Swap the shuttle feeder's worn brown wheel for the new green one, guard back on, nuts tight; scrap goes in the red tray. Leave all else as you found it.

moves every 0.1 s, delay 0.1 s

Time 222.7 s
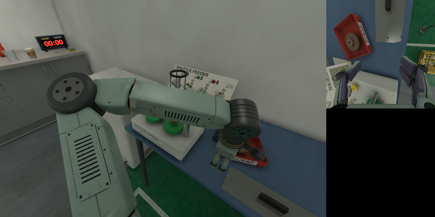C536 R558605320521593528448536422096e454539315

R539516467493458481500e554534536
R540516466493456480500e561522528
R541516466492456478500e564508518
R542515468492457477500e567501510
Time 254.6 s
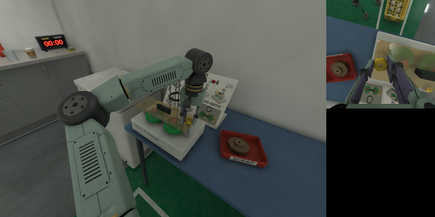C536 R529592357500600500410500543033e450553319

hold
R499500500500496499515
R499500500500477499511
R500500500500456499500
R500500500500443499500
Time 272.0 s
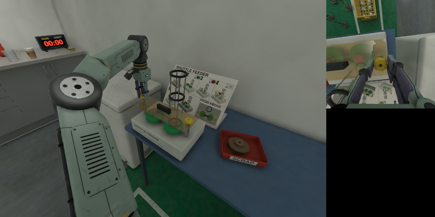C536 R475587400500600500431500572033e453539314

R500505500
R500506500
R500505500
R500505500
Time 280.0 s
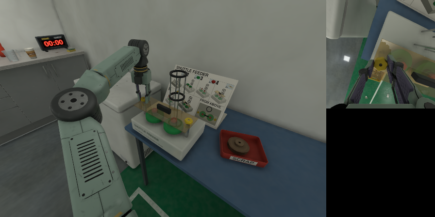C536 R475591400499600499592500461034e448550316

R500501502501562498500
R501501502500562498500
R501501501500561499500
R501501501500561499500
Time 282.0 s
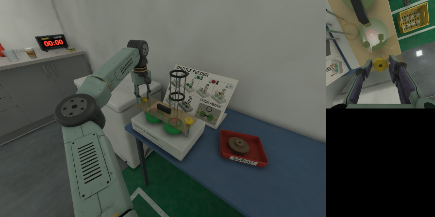C536 R475591400501600499422500438044e448555318

R500500501500440500500
R500500500500439500500
R500500499500440500500
R500500500500438500500
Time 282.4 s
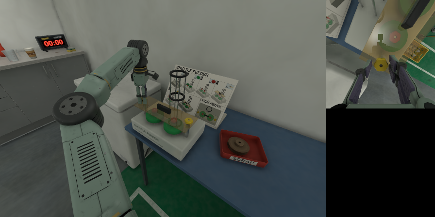C536 R475591400501600500496500400044e448553317

R500500500500440500500
R500500500499439500500
R500500500499440500500
R500500500500439500500
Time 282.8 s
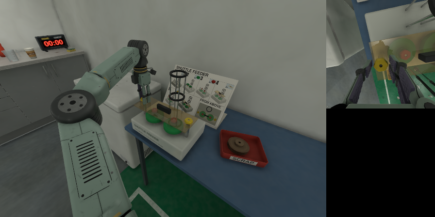C536 R475591400500600500573500432044e448551317

R500500500500440500500
R499500500500440500500
R500500500499439500500
R500500500499438500500
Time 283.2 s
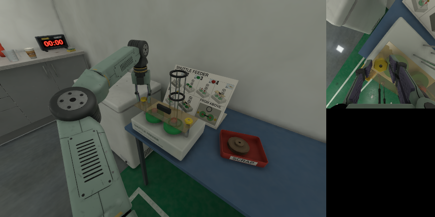C536 R475592400500600500599500511044e448549316

R501499500500439500500
R500500500500439501500
R500500500499438501500
R500500500499439500500
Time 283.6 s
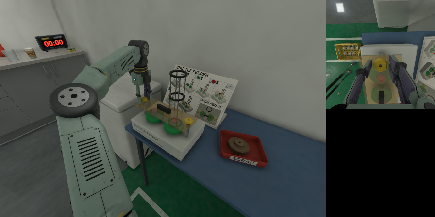C536 R475592400500600499556501583044e449546315

R500500500500440500500
R500500500500440500500
R500499500500440500500
R500500500500448500500
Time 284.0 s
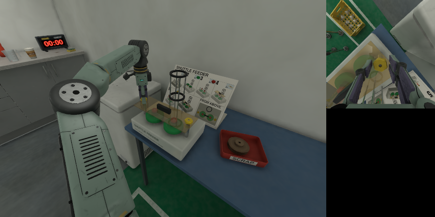C536 R475591400500600499474501597044e451543315

R500500500500461500480
R500500500500497500500
R500500500500532500500
R500500500500554500500
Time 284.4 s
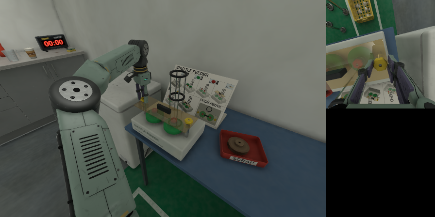C536 R475591400500600499445501584034e451541314

R499500500500560500500
R499500500500560500500
R499500501501560500500
R499500501501561499500
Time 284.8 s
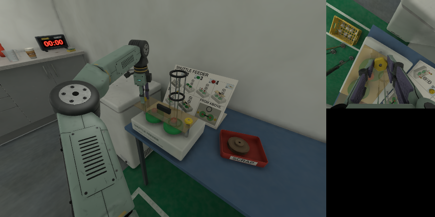C536 R475591400500600499526501596034e450544315

R499500501501560499500
R499500501501560499500
R499500501501562499500
R499500502501560499500
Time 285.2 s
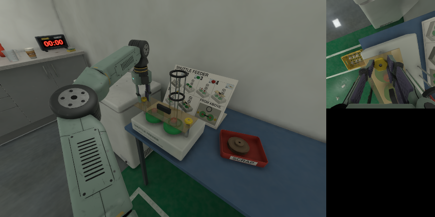C536 R475591400499600499590501543033e449547316

R499500502501561499500
R500500502501561499500
R500500502501561499500
R500500502500561498500
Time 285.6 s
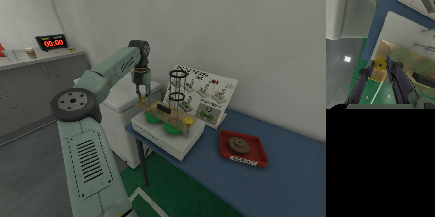C536 R475591400499600500592501460033e448550316

R500500502500561498500
R500500501500561498500
R500500501500561498500
R501500501500560499500
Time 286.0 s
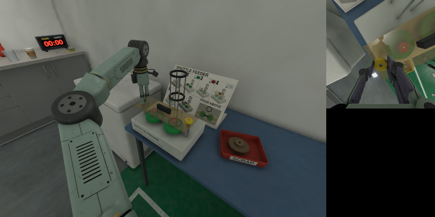C536 R475592400500600500529500404033e447552317

R501500501500560499500
R501500501500560499500
R501500501500561499500
R501500500500561499500
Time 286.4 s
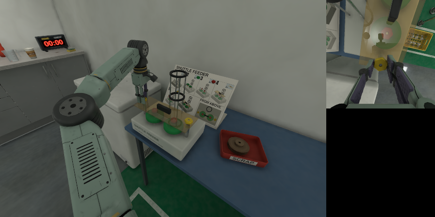C536 R475592400500600500447500415033e447554317

R501500500500561499500
R500500500500553499500
R500500500500543499500
R500500500500525499500
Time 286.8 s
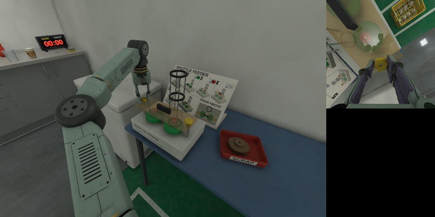C536 R475592400500600499402500478033e448555318

R500500500500510499500
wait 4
R500501500
hold
hold
R499501500500478499514
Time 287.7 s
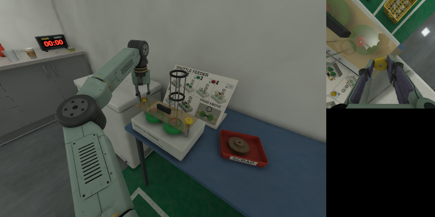C536 R475592400500600499400500493033e448556318

R499501500500457499511
R500501500500445500500
R500500500500440500500
R501499500500438500500
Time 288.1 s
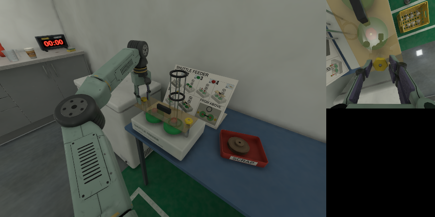C536 R475592400500600500421500439045e447555318

R500500500500439500500
R500500500500439500500
R500500500500440500500
R500500500500438500500
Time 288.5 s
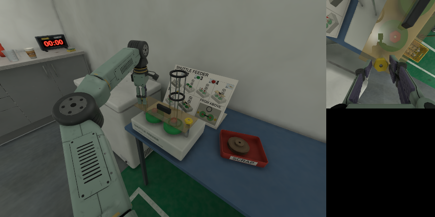C536 R475592400500600500495500400044e447553317

R500500500500439500500
R500500500500439500500
R500500500500440500500
R500500500500439500500
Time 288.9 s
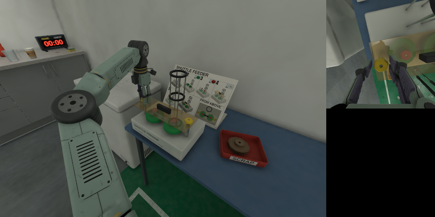C536 R475592400500600500573500432044e448551317

R500500500500440500500
R500500500500438500500
R500500500499440500500
R500500500499440500500
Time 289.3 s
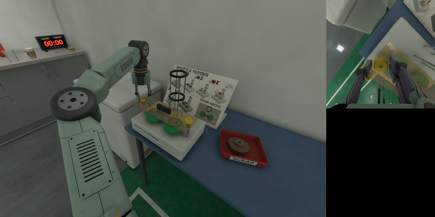C536 R475592400500600500599500511044e448549316

R500499500500439500500
R500500500500438500500
R499500500500439500500
R500500500500440500500
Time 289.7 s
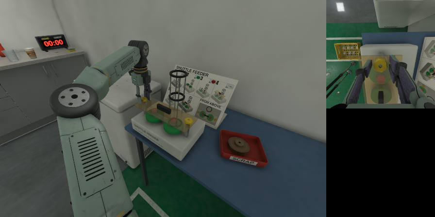C536 R475592400500600499556501583045e449546316

R500500500500440500500
R500500500499440500500
R500500500499440500500
R500500500500447500500
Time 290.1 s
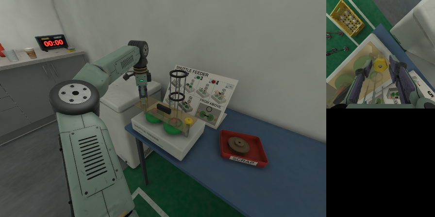C536 R475592400500600499474501597044e450544315

R500500500500461500480
R500499500500494500500
R501500500500529500500
R500500500500549500500
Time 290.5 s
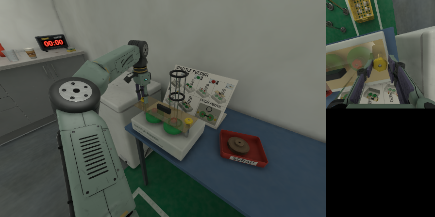C536 R475592400501600499445501583036e451542314

R498501500500555500500
R498501501501556500500
R498501501501556500500
R498501501501557500500
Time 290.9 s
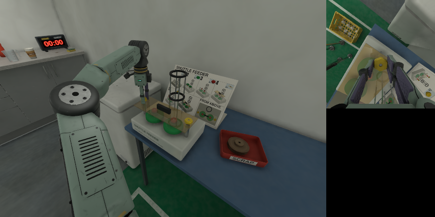C536 R475592400500600499517501598034e450544315

R498501501501557499500
R498501502501557499500
R499501502501557499500
R499501502501556499500
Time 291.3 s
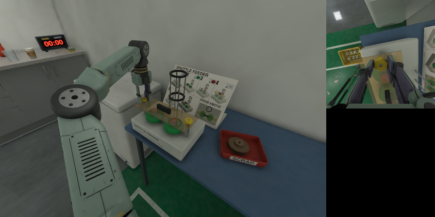C536 R475592400500600498583501555033e449547316

R499501502501556499500
R499501502501557499500
R499501502501556498500
R500501502501557498500
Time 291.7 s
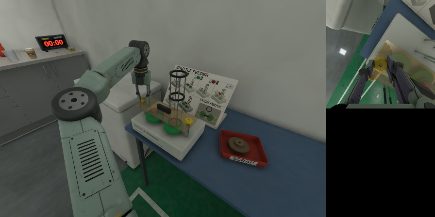C536 R475592400499600499598501480033e448549316

R500501502501555498500
R500501502501548499500
R501501502500540499500
R501501501500532499500
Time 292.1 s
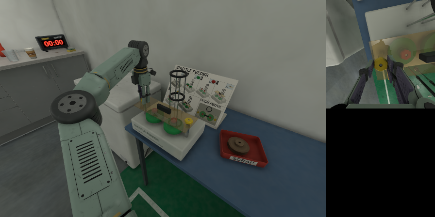C536 R475592400499600500561500420033e447551317

R501500501500527499500
R501500501500523499500
R501500501500522499500
R501500501500522499500
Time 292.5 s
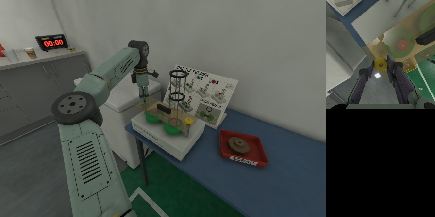C536 R475592400500600500527500404033e447552317

R501500501500522499500
R501500501500522499500
R501500501500522499500
R501500500500523499500
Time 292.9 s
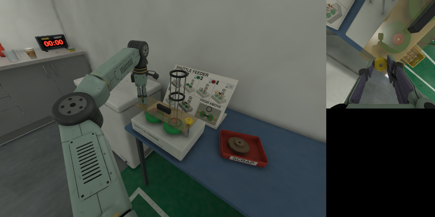C536 R475592400500600500497500400033e447553317

R501500500500522499500
R501500500500522499500
R501500500500521499500
R501500500500517499500
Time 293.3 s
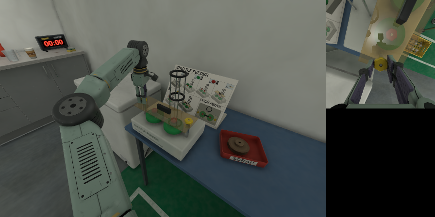C536 R475592400500600500468500405033e447554317

R500500500500494500500
hold
hold
hold
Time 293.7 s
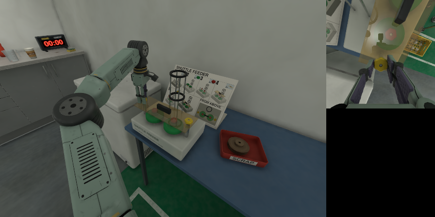C536 R475592400500600500469500405033e447554317

hold
R500498500500509500500
R500498500500518500500
R500498500500517500500
R500498500500508500514
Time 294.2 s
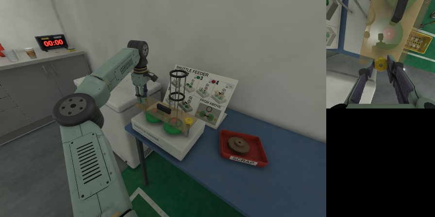C536 R475592400500600500458500409033e447554317

hold
hold
hold
R499499500
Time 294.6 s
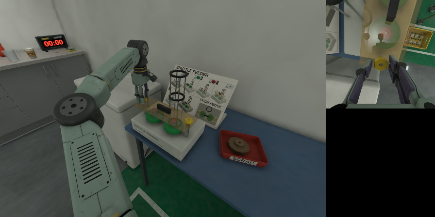C536 R475591400501600500452500412047e447554318

R499494499501499500500
R500488498501496500540
R499481494504488501540
R498477488508477501540
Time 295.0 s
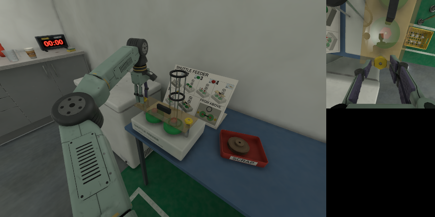C536 R475589400500600501454501411048e447553317

R496477482513465499540
R496479477516456497539
R496481475518451494500
R496481474518450490500e468497461
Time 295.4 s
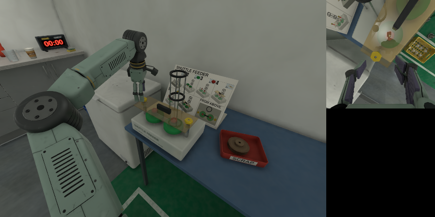C536 R474580393497599517498517401078e437546306

R495481473520450486500e469504463
R495481474520452484500e473501462
R496482476519456483500e477507468
R497483477518460482500e481512475
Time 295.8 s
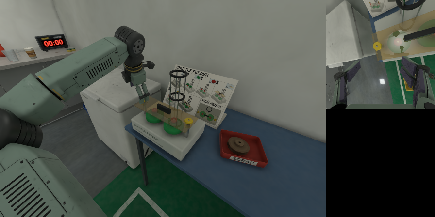C536 R472572382492591541564536432100e425545289

R496488482515469484500e485511480
R497491489510480489500
R499496495505490494500
hold
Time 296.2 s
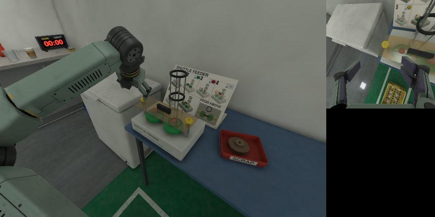C536 R470567375489582556592529475100e418548280

hold
R500500500
hold
hold
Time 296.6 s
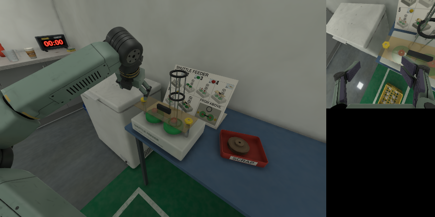C536 R470567375489582557594528478100e418549279

hold
hold
hold
hold
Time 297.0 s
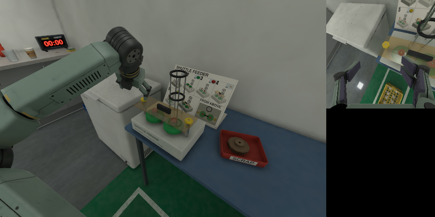C536 R471567375489582557594528478100e418549279

hold
hold
hold
hold
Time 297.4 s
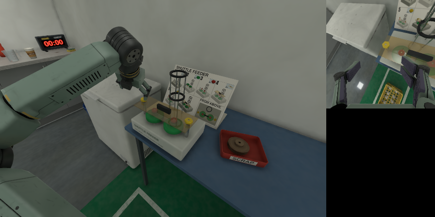C536 R471567375489582556594528478100e418549279

done
